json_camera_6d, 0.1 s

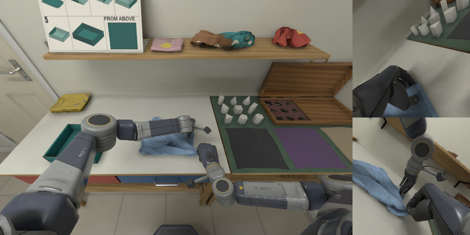R 110 163 667, -9 16 98, -11 -98 15, 0, tips 14 40 124, 19 50 125, 4 48 126, -13 47 122, -27 49 109. L 79 87 792, 1 66 75, -28 73 -63, 29, tips 14 -25 124, 21 -69 126, 4 -69 125, -12 -70 122, -27 -71 109. Base. Head 0 46. Camera 1446, 0 -70 -72
{"right": {"position": [0.110, 0.163, 0.667], "rotation": [-0.990, 0.098, -0.101, -0.113, -0.983, 0.147], "gripper": 0.000, "thumb": [0.014, 0.040, 0.124], "index": [0.019, 0.050, 0.125], "middle": [0.004, 0.048, 0.126], "ring": [-0.013, 0.047, 0.122], "little": [-0.027, 0.049, 0.109]}, "left": {"position": [0.079, 0.087, 0.792], "rotation": [0.961, 0.199, -0.193, -0.277, 0.726, -0.630], "gripper": 0.029, "thumb": [0.014, -0.025, 0.124], "index": [0.021, -0.069, 0.126], "middle": [0.004, -0.069, 0.125], "ring": [-0.012, -0.070, 0.122], "little": [-0.027, -0.071, 0.109]}, "base": [0.000, 0.000, 0.000], "head": [-0.001, 0.799]}

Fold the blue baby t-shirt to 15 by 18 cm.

{"right": {"position": [0.110, 0.163, 0.668], "rotation": [-0.990, 0.098, -0.102, -0.112, -0.983, 0.147], "gripper": 0.000, "thumb": [0.018, 0.061, 0.115], "index": [0.020, 0.035, 0.119], "middle": [0.005, 0.041, 0.122], "ring": [-0.013, 0.047, 0.122], "little": [-0.027, 0.049, 0.109]}, "left": {"position": [0.078, 0.088, 0.794], "rotation": [0.961, 0.198, -0.193, -0.276, 0.726, -0.630], "gripper": 0.029, "thumb": [0.015, -0.025, 0.124], "index": [0.021, -0.069, 0.126], "middle": [0.004, -0.069, 0.125], "ring": [-0.012, -0.070, 0.122], "little": [-0.027, -0.071, 0.109]}, "base": [0.000, 0.000, 0.000], "head": [-0.001, 0.797]}
